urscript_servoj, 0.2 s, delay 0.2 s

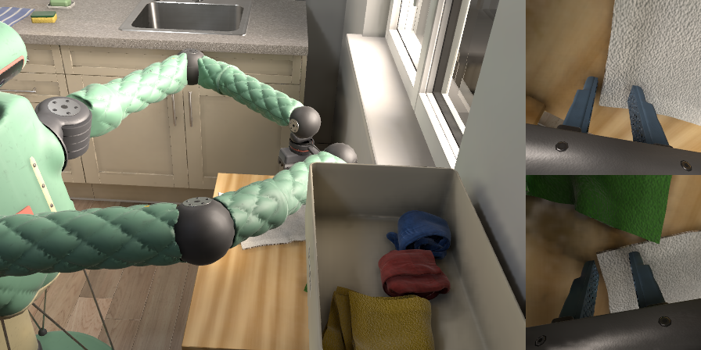R joints 99 -12 -106 65 -72 81 124, 752 367 15, -6 -4 -100, -77 -63 7, 33. L joints 75 81 -76 114 91 -91 -18, 627 530 15, -6 -5 -100, -77 -63 7, 33. Torso joints 464. Camera 897 -751 933, -23 79 -56, 96 29 3
servoj([1.7284, -0.2152, -1.8466, 1.1270, -1.2573, 1.4116, 2.1703]) # right
rq_move(178) # right
servoj([1.3160, 1.4125, -1.3318, 1.9874, 1.5873, -1.5939, -0.3154]) # left
rq_move(178) # left
set_torso([0.464])

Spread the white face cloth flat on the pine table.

servoj([1.7317, -0.2006, -1.8482, 1.1614, -1.2583, 1.4057, 2.1882]) # right
rq_move(224) # right
servoj([1.3109, 1.4184, -1.3316, 2.0075, 1.5875, -1.5884, -0.3016]) # left
rq_move(242) # left
